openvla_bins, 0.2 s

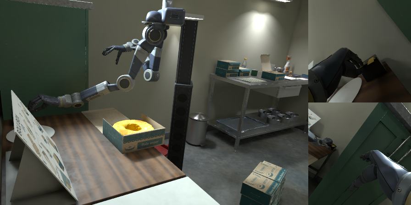R -316 -324 1778, -53 84 -9, -62 -46 -64, 96, tips 15 -12 123, 21 105 125, 4 106 126, -13 107 122, -28 103 103. L -651 37 1289, -73 65 -21, 47 70 54, 5, tips 15 -37 125, 21 -57 126, 4 -57 126, -13 -57 122, -27 -59 109. Base. Camera 1358, 8 -95 -29

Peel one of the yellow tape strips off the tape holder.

128 128 128 128 128 128 255 128 128 128 128 128 128 128 128 128 128 128 128 128 128 128 128 128 128 128 128 128 0 128 126 128 128 129 128 128 126 127 128 130 128 128 131 128 128 128 128
